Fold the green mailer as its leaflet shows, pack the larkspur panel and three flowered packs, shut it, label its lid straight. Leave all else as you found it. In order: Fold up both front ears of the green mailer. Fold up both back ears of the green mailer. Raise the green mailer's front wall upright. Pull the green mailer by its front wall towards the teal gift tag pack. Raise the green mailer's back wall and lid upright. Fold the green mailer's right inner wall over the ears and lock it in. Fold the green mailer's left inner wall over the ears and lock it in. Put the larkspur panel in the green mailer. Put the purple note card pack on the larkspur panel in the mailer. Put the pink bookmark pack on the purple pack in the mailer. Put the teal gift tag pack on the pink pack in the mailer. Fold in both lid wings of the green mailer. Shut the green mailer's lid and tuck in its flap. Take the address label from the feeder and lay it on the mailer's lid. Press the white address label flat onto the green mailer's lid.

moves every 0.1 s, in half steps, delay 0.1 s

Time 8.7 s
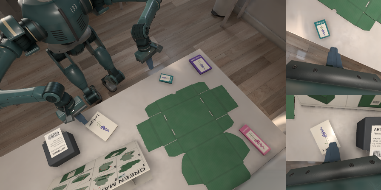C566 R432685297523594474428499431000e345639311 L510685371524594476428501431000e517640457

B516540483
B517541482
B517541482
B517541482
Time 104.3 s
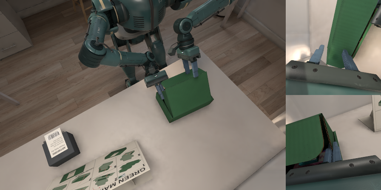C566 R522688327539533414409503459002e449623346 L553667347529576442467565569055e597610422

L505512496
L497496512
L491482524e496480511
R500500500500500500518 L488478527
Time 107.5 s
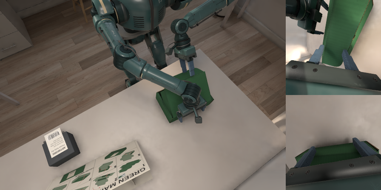C566 R556697309523597490411517457110e478636351 L551670353528577443467564569055e597609422

R494508505500502500500 L501500497
R491518509 L502504495500502500500
R493516508 L502516490
R496510506 L506528484
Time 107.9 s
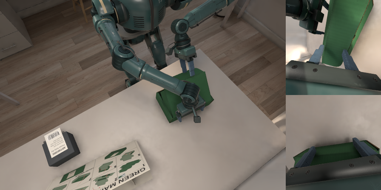C566 R555699310523597490411516457110e475635350 L551671353528577442467564570055e597609422

L507530481
L509528481
L509528481
L509528481
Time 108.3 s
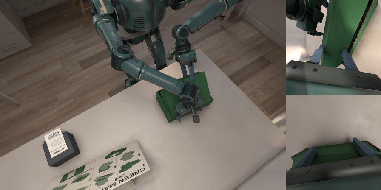C566 R554699310523597490411516457110e475635349 L552677349528577442467564570055e597613420

L507534486505500502500
L505538491511500506500
L501534497514500507500
L500526500515500509500
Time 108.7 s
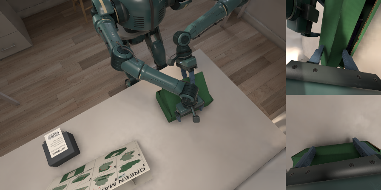C566 R554699310523597490411516457110e475635349 L553683347526581447466559573056e597617418

L499522503522500510497
L498520505528500513500
L493520514536500516500
L490520520540500519512e498516490
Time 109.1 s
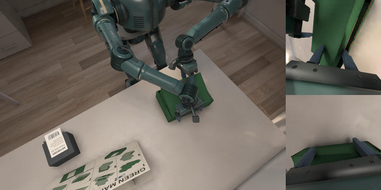C566 R554699310523597490411516457110e475635349 L553686348521588458463547580054e597619417

L488522521534500517500e495514489
L490526518524500513516
L494534511512500508500
L498538505
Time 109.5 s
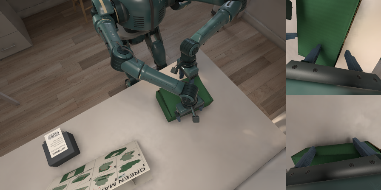C566 R554700311523597490411516457110e475636349 L551691352510597480459522588074e597623415

L499532503
L499520503
L501512502
hold
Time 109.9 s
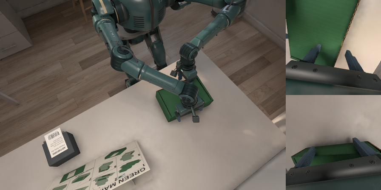C566 R554700311523597490411517457110e475636349 L551696352510598480459522588074e597624414

hold
R496456500498500501500 L503468501505496502500
R484414499496496502495 L510432502504490505493
R449416495491488504500 L525432497501474511500
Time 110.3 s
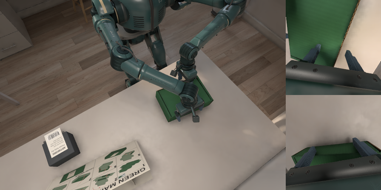C566 R554697311522597490411516457110e474634349 L551694352510598481458521588074e597624415

R413456492484480508495e411446484 L540464497500456515490
R388484486480474509500 L551488492499446518500
R377492486478472510495 L554492493499442518493
R373494488479470512500 L554492493500442520500e522500525
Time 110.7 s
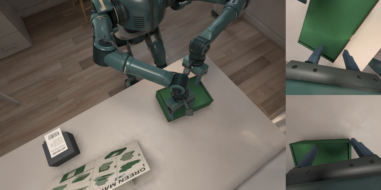C566 R535685308520596481418505442096e451621346 L560684351504598483429515569055e603622421

R372496486477470513494 L553492491498442521493e522502525
R372496486477470513500 L553494491498442519500
R372496486477470513495 L554494493499444518493
R372496486477470513500 L556494492499444518500
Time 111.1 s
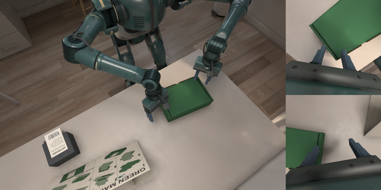C566 R508684306517593469433488426085e425619349 L571683349497598483406503533041e607623426

R374496485477472513495e384512540 L553494491498442519493
R375496487479472512500e388516549 L553494491498442519500
R375496487479470512495 L555492490499442518493
R375496487477470513500e390560562 L555492490499442518500
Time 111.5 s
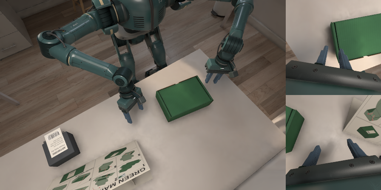C566 R485683304518590459449472418079e407621356 L581682348492598480400491496032e610624430

R374494485477472513494 L550494490499448518500
R372494486477472513500 L532496494499468512500
R375494487477470513495
R375496487477470513500 L500500500500498500500
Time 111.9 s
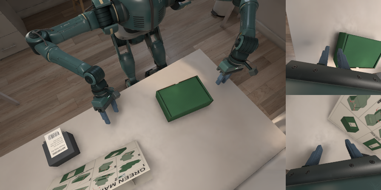C566 R458681301520583449471455415068e385635371 L591681346488596477410480462025e612625432

R375496487477472513495
R376494489477472513500
R376494489477470513494e474568578
R376494489477470513500e484560567
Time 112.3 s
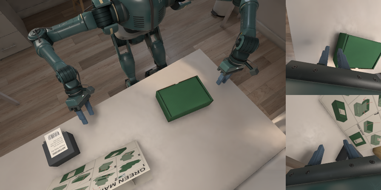C566 R432680299526576440493440420058e373650390 L591681346488596476410480461025e612626433

R378494488477470513495e492550554
R377494491477470513500e497538541
R377494491476468511495e500530529
R377494491477470513500e503522512
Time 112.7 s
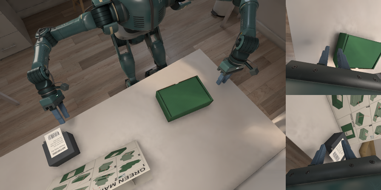C566 R406679296533568435515428432047e371661403 L591680346488596476410480462025e612626432

R388494490479472512500e505514496
R431496494486482509500 L500500500
R475498498
hold
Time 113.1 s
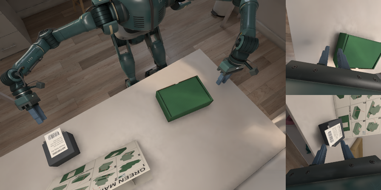C566 R384678295542562433532421447042e371664403 L591681346489597476410480462025e612626433

R502500499498500501500
hold
R500500500500500500500
R501504497500500500500
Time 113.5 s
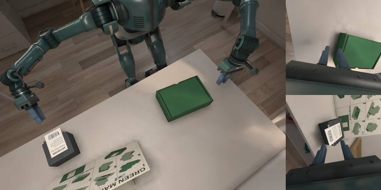C566 R384678295541561433532421448042e371664404 L591680346488596476410480462025e612626432

R508530483494500496500
R517554470488498492500
R521556464488498492500
R521542464490500493500
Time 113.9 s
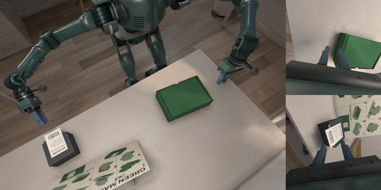C566 R386685290544556430530417452042e372666402 L591680346489597476410480462025e612626432

R522528466
R518518472e506498475
R512508483
R504502494
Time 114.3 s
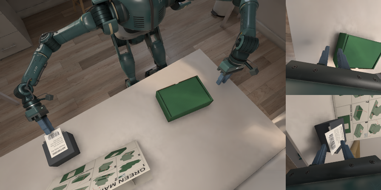C566 R390690284545553428528415455042e373666399 L591680346489597476410480462025e612626432

hold
R500500500500500500467
R500500500
hold
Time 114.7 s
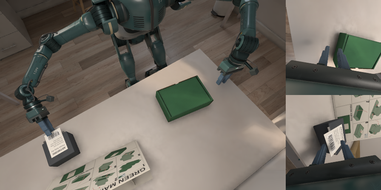C566 R390690284545553428528415455036e373666398 L591680346488597476410480462025e612626432

hold
hold
hold
R500500500500500500492
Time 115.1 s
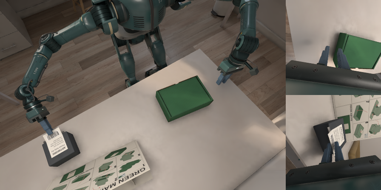C566 R390690284545553428528415455008e373666398 L591680346488597476410480462025e612626432

hold
hold
hold
hold
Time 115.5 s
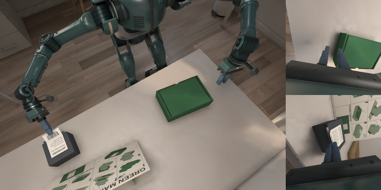C566 R391690283545552428528415456000e373665398 L591680346488596476410480462025e612625432

hold
R500476500
R503444497
R503420497
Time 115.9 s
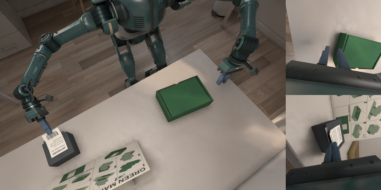C566 R391684283545553428528415455000e373663397 L591681346488597476410480462025e612626432

R506424499
R522438505e500492496
R544452515e500504504
R573472526500502500500e497510517
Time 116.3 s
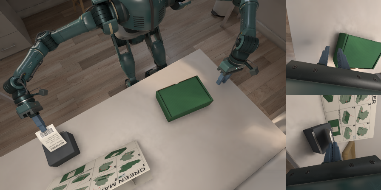C566 R396671284545553428528415455000e372661396 L591680346488596476410480462025e612625432

R598488536e496514524
R611496541500504500500e497512521
R615498539500504500500e497502512
R618502540e497492503
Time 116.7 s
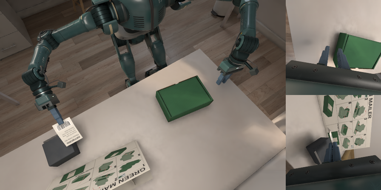C566 R415669291543553427527415454000e372663400 L591680346488597476410480462025e612626432

R616502541500502500500e497486495
R616500541500504500500e499478483
R616498541e505472467
R615498539501504497500e508454455
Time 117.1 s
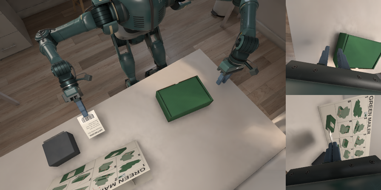C566 R443669301541553426527415454000e372658397 L591680346489597476410480462025e612625432

R615500539e514434440
R618502540502504499500
R618500540
R616498541499504498500
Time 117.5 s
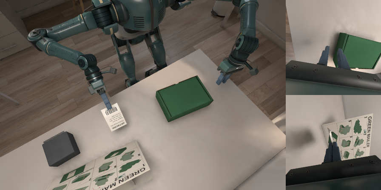C566 R464669308539553425525415453000e374647386 L591681346489597476410480462025e612626432

R616500541
R616500541499504498500e596420403
R616500541502504499500
R616498541
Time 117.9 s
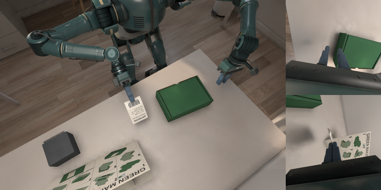C566 R491669318537553424524415453000e397627361 L591680346489597476410480462025e612626432

R616500541502502499500
R616500541500502500500e647456446
R617500543500504500500e653462460
R617500543e654464480
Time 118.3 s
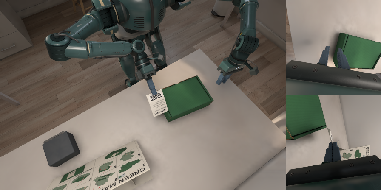C566 R516669327535553423522415452000e427618349 L591680346489597476410480462025e612625432

R617500543502502499500e645472495
R616498541500502500500
R609498540500502500500
R569500525
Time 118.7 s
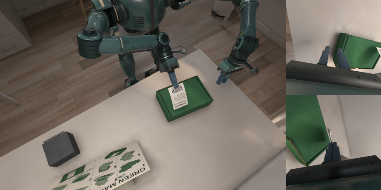C566 R537669334534553422522415451000e450614349 L591680346489597476410480462025e612625432

R524500509
R500500500
hold
R500504500
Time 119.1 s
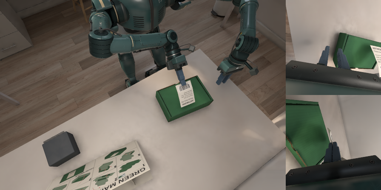C566 R543669336534553422521415451000e460615350 L591680346489597476410480462025e612625432

R500524500
R498544501 L494500496
R494556511 L458504475502500495500
R490556522 L417508454504500489500
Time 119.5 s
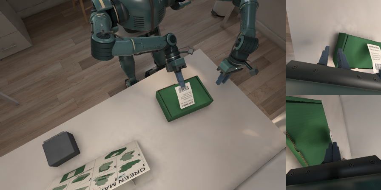C566 R543675337534553422521415451000e461617349 L590680345489597476410480461025e612625432

R489552523 L395508445507500486500
R491546519e520520500 L395508445507500486500e418482417
R494538516 L397508444504500485500
R496528511500502500500 L397508444504500485500
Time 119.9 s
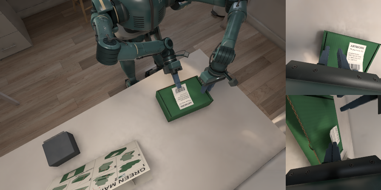C566 R541686341534553422521415452000e464623348 L569682334498598481408491461025e599623416

R496520506 L403512448505500487500
R497512503 L418518456504500489500
L448532473
L477544489
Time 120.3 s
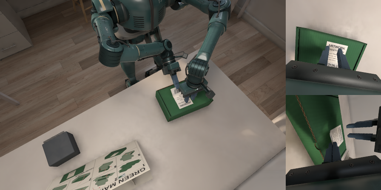C566 R540689342534553422521415451000e466626348 L549687323507599484408501461025e576625401

L497542497500500500500
L500534500
L500518500
hold
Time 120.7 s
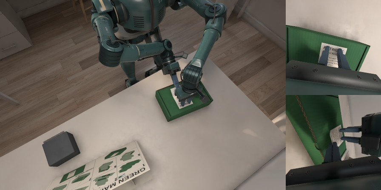C566 R540689342533553422521415451000e466625348 L549693323507598484408501461025e575628400

hold
R500500500500500500514
hold
R502500499
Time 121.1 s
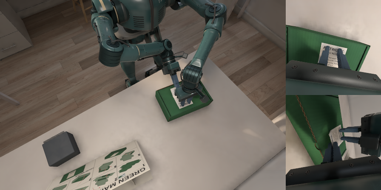C566 R540689343533553422521415452012e466625348 L549693323507598484408500461025e575628400

hold
R500500500
R494494511
R489488523
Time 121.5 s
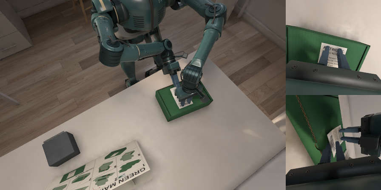C566 R540689344533553422521415451014e466625348 L549693323507598484408500461025e575628400

R483486539
R479486549500500500513
R475476560
R472466564500500500522e515470513 L500506500
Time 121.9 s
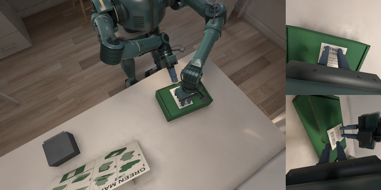C566 R536685354534553422521415452027e468623349 L549693323507598484408500461025e575628400

R471460566e522450525 L500494500
R474462563e527436534 L497482508
R484474541e519454527 L484482538
Re508480512 L473498565
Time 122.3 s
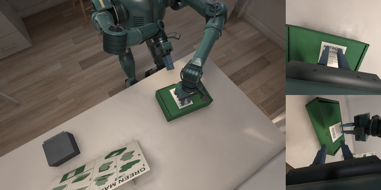C566 R530677366534553422521415452040e472613355 L547690326507598484408500461025e577626401

L480516551
L491524524
L498518505
hold
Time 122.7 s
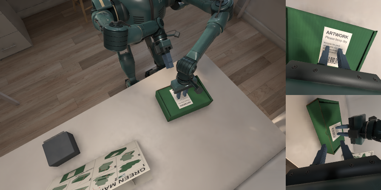C566 R530677366533553422521415452040e473612355 L545693333507598484408500461025e581624403

L500496500
L497486508
L485486534
L477498559
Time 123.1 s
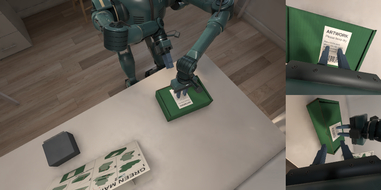C566 R530677366533553422521415451040e473612355 L543691336507599484408500461025e582622405

L481514549
L492522521
L497518503
L500506500
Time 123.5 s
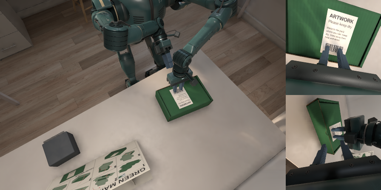C566 R530677366534553422521415452040e473612355 L541693342507598484408500461025e585621406

L500496500
L502484495
L515478465
L528486432
